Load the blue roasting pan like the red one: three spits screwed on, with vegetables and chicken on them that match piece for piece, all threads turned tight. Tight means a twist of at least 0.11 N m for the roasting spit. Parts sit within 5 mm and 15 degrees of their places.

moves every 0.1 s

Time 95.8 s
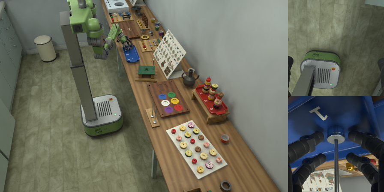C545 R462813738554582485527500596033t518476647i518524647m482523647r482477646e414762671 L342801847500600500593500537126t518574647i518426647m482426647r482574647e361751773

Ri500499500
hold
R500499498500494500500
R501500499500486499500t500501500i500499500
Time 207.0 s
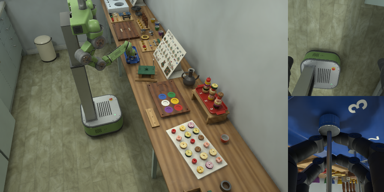C545 R471812699522582553408499540000t518490645i518503642m482506643r482494643e401773614 L342800847500600500593500537126t518574647i518426647m482426647r482574647e361748773

R499502498498553500500t500508497i500495498m500492497r500508497
R499503495499553501500t501497503i500510505m500507504r500493504
R499503495499545500500t501495503
R499502498499525499500t501494503
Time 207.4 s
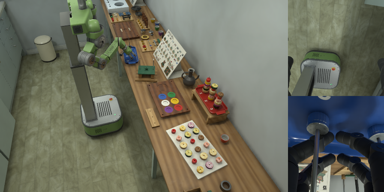C545 R472812698552582524459499591004t518490646i518510646m482510646r482490646e403771615 L342800847500600500593500537126t518574647i518426647m482426647r482574647e361748773

R498502499499508500500i500503501r500497501
Rt501497501m500501500r500498500
R497503499
R499499499500500500500
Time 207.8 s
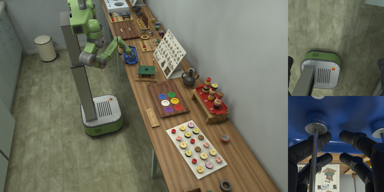C545 R472812698554582521465498594010t518487647i518513647m482513647r482486647e404771616 L342800847500600500593500537126t518574647i518426647m482426647r482574647e361748773

hold
Rt501499500
Rr500501500
hold
Rt501501500
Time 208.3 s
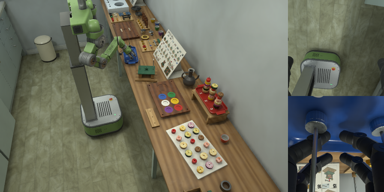C545 R472811698554581522465498594012t519485647i518513647m482513647r482487647e404771616 L342800847500600500593500537126t518574647i518426647m482426647r482574647e361748773

R498503499499504500500
R497505498499512501500t500501499r500501500e505506510 Le500499501
R496507497499526502500t500502499
R497506497499542502500
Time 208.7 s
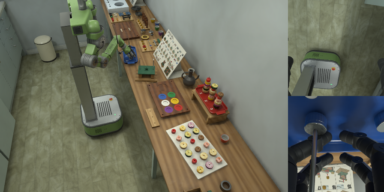C545 R472812697556582511484497599009t518487646i518513647m482513647r482488647e406772620 L342800846500600500593500537126t518574647i518426647m482426647r482574647e361748773

R498505499499545501500
R498503500499538500500t501499501i500501500m500501500r500499500
R498503500498524501500t501492501i500506500m500506500r500493500
R499503500498511501500t501485500i500511500m500511500r500486499
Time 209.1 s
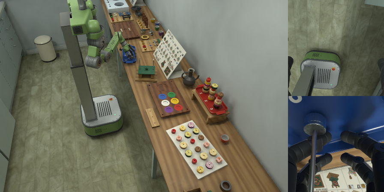C545 R472812695554582482536497593012t518487646i518514647m482514647r482486647e411768635 L342800847500600500593500537126t518574647i518426647m482426647r482574647e361748773

Rt501484500m500509500r500486499
Rt502486500r500489499
Rt502491501r500493500
Rt501498500i500497499m500497499r500499500
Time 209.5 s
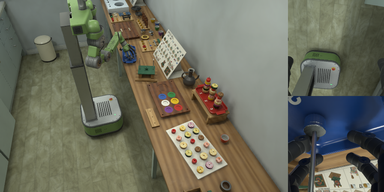C545 R471812695554582480538497592038t519469646i518523647m482523647r482471646e411768636 L341800847500600500593500537126t518574647i518426647m482426647r482574647e361748773

Rt500508499i500490497m500490497r500509499
Rt499514497i500484495m500484495r500517496
Rt500515497i500485495m500485495r500517496
Rt500513497
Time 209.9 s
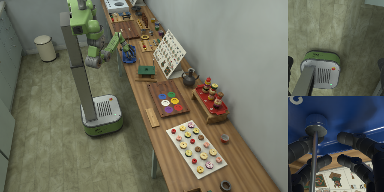C545 R472812695554582479538498592014t518478645i518508642m482507642r482488642e411768636 L341800846500600500593500537126t518574647i518426647m482426647r482574647e361748773

R499502502500493501500i500496500m500496500
R499502503500482501500t500507499i500501502m500501502r500500501
R499502503500468502500t501503500i500504503m500503503r500497503
R499502502500455502500m500504503r500496503
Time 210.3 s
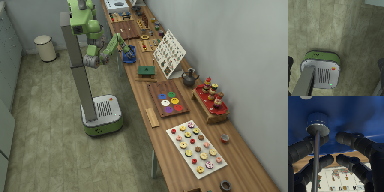C545 R471813697557582500504498600009t518484645i518508643m482507644r482488644e409770628 L341801847500600500593500537126t518574647i518426647m482426647r482574647e361748773

R500501501500448501500t501497501i500511502m500512502r500493502
R501500500500446500500t500493502i500515503m500515502r500489502
R501500499501446500500
R500500499501446500500t500496501m500507501
